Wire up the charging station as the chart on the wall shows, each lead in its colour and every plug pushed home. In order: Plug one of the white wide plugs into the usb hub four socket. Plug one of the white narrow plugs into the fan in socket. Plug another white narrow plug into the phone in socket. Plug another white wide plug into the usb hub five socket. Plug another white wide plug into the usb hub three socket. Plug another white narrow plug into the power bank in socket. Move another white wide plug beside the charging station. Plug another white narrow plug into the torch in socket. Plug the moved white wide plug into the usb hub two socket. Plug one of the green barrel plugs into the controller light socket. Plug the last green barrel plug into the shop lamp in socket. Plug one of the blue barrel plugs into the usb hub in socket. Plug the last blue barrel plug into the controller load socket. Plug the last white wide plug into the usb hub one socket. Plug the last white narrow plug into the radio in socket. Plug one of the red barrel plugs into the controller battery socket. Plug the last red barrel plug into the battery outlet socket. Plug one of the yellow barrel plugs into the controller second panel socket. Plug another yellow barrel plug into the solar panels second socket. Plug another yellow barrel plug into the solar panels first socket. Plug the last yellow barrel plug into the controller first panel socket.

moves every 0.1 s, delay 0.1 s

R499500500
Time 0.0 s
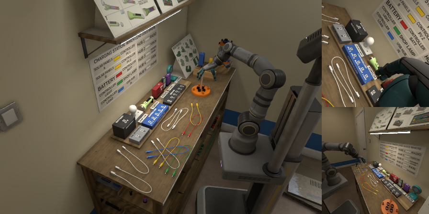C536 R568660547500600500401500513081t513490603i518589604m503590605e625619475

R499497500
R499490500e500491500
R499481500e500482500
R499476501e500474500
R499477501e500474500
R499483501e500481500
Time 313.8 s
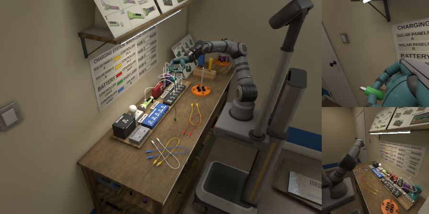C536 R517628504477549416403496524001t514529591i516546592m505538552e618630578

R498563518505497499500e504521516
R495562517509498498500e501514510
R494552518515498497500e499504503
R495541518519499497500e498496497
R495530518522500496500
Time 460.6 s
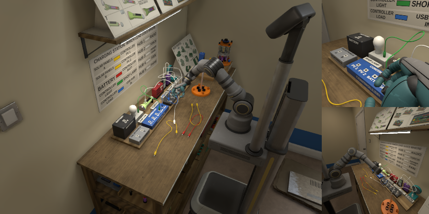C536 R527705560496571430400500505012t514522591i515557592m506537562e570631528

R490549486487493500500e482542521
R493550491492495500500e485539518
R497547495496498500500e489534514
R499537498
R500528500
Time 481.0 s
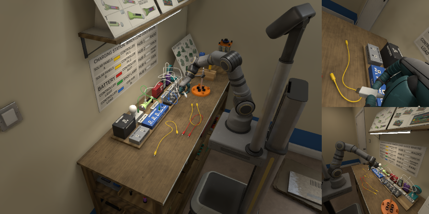C536 R537691552506598481412496452004t514526591i515547592m505538553e587615512

hold
B500493500
R500500500501500500500 B501480501
B502464502
R501500504 B502451503
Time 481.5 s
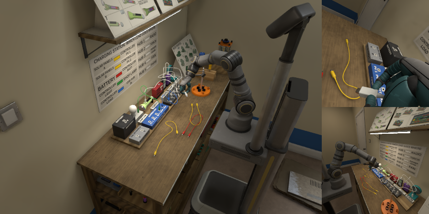C536 R539691555506598482412497452004t514526591i515547592m505538553e588615515

B502443504
B503439504
B503441503
B503447503
B502458503
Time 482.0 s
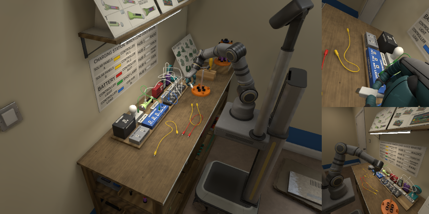C536 R551691582506598482413497451004t514526591i515547592m505538553e600615539

B501471502
hold
hold
hold
hold
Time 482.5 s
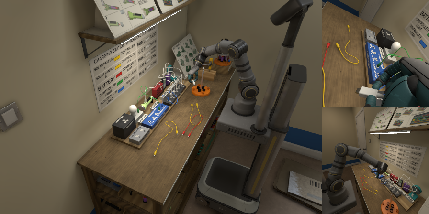C536 R555691589506598482413497451004t514526591i515547592m505538553e606615551

hold
hold
hold
hold
R499501505502498502500
R497502508505496504500
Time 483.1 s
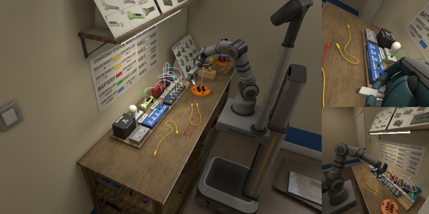C536 R555691590506598482413497451004t514526591i515547592m505538553e606615550

R493503511509493507500
R489503511512491509500
R486503511514490510500
R484504511515489511500
R481504513514489512500
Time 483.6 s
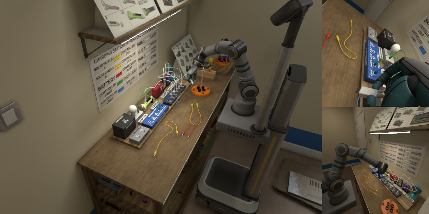C536 R551692594498600495419495442004t514526591i515547592m505538553e605615551

R478504514513489513500
R473503517513489514500
R468503520513489514500t501509496i502491495
R462503523512490514500t501511495i502490494
R457503525511490514500t501512494i502489493e473521514
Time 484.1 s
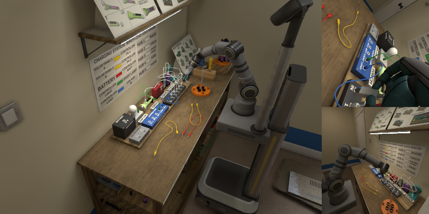C536 R541694601479597513430494429004t514526591i515547592m505538553e601617553

R453503527511490515500t501513494i502488493
R451503528511489516500t502514493i502487492
R450504529510489517500
R449504529509490517500
R448507530508491516500
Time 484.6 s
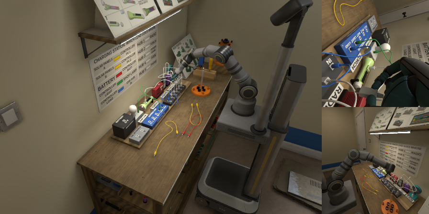C536 R521695612457587522444493418004t514527591i516547593m505538553e590628561

R449510529507492514500
R454514526505494510500
R461516521
R471515515
R480513510500500502500
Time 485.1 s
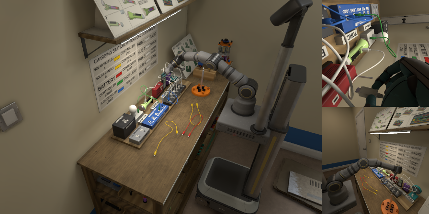C536 R500699624441577524455493411003t514527591i516547592m505538553e583646575

R489508506
hold
Rt501512494i502488493
Rt501508496i501492495
Rt501507497i501493496
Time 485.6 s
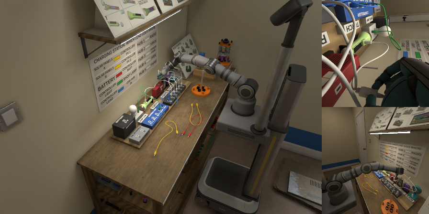C536 R495703626439576524455492411003t514527591i516547592m505538553e582655580

hold
R501501500
R503508501502501503500
R505517502503502505500e497493492
R504519502503502505500
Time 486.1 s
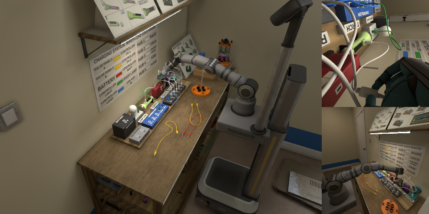C536 R495704626439575524455492411004t515526591i515547592m505538553e582655580

R502516501
hold
hold
hold
hold
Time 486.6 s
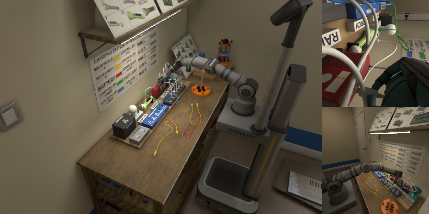C536 R496709627436572527453492412004t515526591i515547592m505538553e581654578

R500496501
R500491502
R498486506
R497483510
R496487512
R497493512
